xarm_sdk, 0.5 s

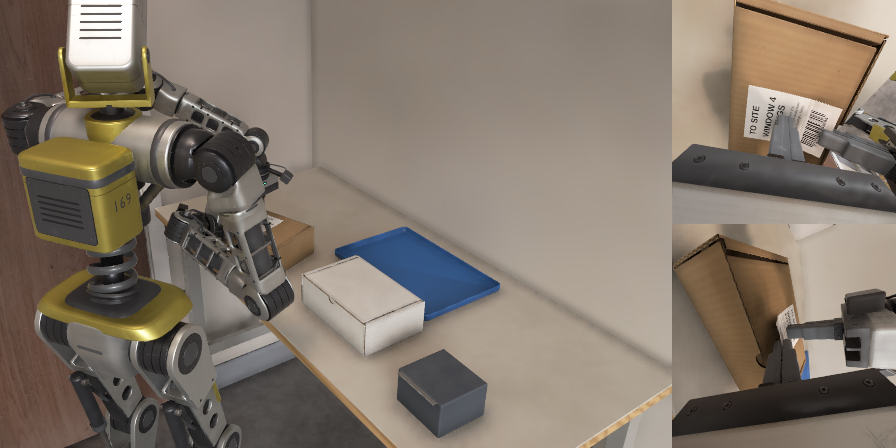R 379 -54 94, 90 -21 -38, 37 -9 93, 0. L 437 -69 90, 0 0 -100, -97 23 0, 0. Base. Camera -903 -826 865, 82 33 -46, 38 -92 1
right.set_servo_cartesian([378.8, -54.3, 94.5, 112.1, 0.0, 76.8])
right.set_gripper_position(0)
left.set_servo_cartesian([437.1, -69.0, 90.3, -179.9, -0.2, -103.5])
left.set_gripper_position(0)
base.move(0.0, 0.0, 0.0)

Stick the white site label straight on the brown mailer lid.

right.set_servo_cartesian([378.8, -54.3, 95.5, 112.0, 0.0, 76.8])
right.set_gripper_position(93)
left.set_servo_cartesian([436.3, -68.2, 81.0, -180.0, -0.1, -103.5])
base.move(0.3, 0.0, 0.0)
